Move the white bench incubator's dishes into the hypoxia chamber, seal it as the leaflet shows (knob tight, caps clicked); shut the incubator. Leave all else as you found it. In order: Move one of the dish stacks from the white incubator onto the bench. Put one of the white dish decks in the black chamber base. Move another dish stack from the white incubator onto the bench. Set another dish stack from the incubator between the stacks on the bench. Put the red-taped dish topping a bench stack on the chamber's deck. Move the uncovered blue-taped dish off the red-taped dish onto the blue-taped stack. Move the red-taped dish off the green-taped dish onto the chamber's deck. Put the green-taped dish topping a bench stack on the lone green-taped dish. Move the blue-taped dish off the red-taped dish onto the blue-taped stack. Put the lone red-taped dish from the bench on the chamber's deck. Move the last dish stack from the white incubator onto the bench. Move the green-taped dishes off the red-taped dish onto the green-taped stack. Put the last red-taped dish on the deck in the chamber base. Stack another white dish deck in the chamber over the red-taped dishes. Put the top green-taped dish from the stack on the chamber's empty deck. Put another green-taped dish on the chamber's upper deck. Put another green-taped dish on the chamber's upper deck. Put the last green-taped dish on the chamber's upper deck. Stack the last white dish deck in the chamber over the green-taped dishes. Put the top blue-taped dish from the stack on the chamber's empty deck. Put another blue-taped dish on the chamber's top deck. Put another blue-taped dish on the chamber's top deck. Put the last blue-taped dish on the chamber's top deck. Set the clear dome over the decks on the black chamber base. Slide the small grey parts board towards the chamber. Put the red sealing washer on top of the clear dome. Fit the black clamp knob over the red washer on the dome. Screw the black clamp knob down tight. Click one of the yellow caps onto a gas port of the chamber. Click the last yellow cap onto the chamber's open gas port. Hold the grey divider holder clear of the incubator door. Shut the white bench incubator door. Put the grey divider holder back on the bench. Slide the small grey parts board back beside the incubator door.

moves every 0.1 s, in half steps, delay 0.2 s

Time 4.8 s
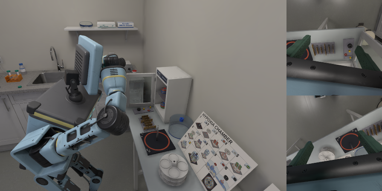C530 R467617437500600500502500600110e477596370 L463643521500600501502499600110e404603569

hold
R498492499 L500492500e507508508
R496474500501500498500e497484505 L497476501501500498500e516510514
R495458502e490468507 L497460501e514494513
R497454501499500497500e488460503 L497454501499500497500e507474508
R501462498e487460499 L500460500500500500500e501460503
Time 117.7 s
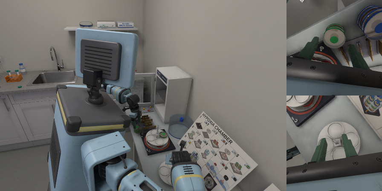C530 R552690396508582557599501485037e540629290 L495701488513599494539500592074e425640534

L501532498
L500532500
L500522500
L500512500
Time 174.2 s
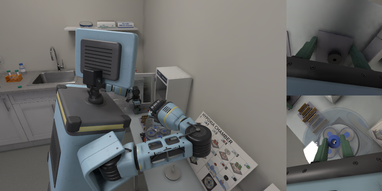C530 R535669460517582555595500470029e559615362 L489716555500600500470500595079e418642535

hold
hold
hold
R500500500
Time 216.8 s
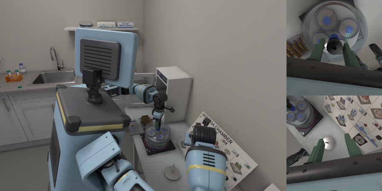C530 R569645385517581556596500471050e535620285 L532679461499600500490500401044e473629509

L500500500499388502500
L500500500499388502500
L500500500499388502500
L500500500500388500500
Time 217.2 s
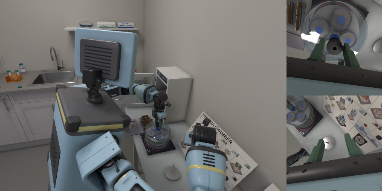C530 R569645385517581556596500471050e535620285 L532679461499600499559500419044e473629509

L500500500501388503500e500498500
L500500500499388502500
L500500500499390502500
L500500500499388502500
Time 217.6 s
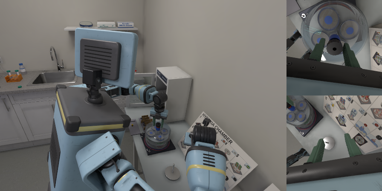C530 R569645385517581556596500471050e535620285 L533679461500600500599500489044e473630509

L500500500499388502500e501500498
L500500500499388502500
L500500500499388502500
L500502500499388502500
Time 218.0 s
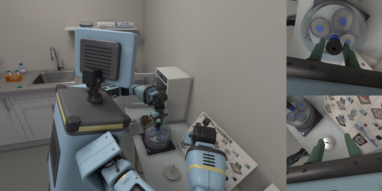C530 R569645385517581556596500471050e535620285 L533679461500600500575500566044e473630509

L500500500499388502500e500502500
L500500500499390502500
L500500500499388502500
L500500500499388502500
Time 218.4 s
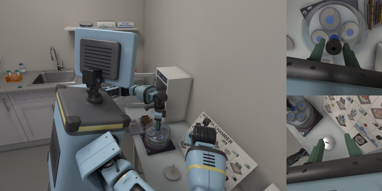C530 R569645385517581556596500471050e535620285 L532679461499600500492500600044e473632509

L500500500499388502500e500502500
L500500500499390502500
L500500500499388502500
L500500500499388502500
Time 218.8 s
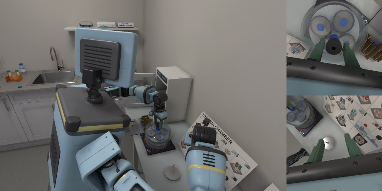C530 R569645385517581556596500471050e535620285 L532679461499600500421500561044e473633508

L500500500500388500500e501504498
L500500500499388502500
L500500500499388502500
L500502500499396502485
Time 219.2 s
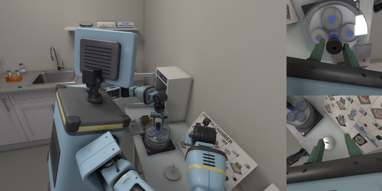C530 R569645385517581556596500471050e535620285 L532679461500600500400500492044e473634508

L500500500500436500500e502500501
L500500500500476500500
hold
hold
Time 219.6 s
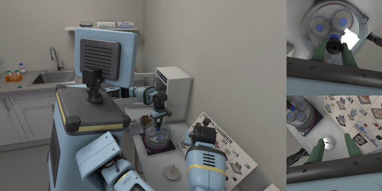C530 R569645385517581556596500471050e535621285 L532679461500600500416499445035e473635508

L500498500500500500493
L500498500500500500504
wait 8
L500498500500548500500
L500498500501594498500
L500498500501610498500e500488500
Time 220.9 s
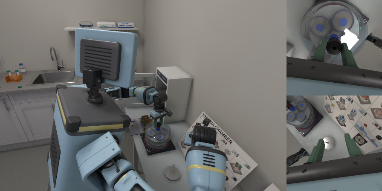C530 R569645385517581556596500471050e535621285 L532679461499600499410499457035e473635508

L500498500501610498500
L500498500501612498500
L500498500501612498500
L498498499502612496500e498490504
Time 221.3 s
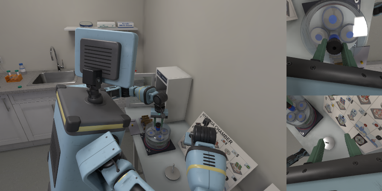C530 R569645385517581556596500471050e535620285 L533679461499600500404499527035e473634508

L498498499500612496500
L497498501499612497500
L497498501500612500500
L497498501501612498500e499490502
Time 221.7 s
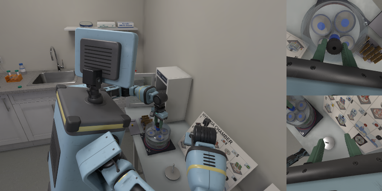C530 R569645385516581556596500471050e535620285 L533679461500600500465500594035e473633508

L497498501501612498500
L497498501501612498500
L496498503500612500500
L496498503501612498500e502490501
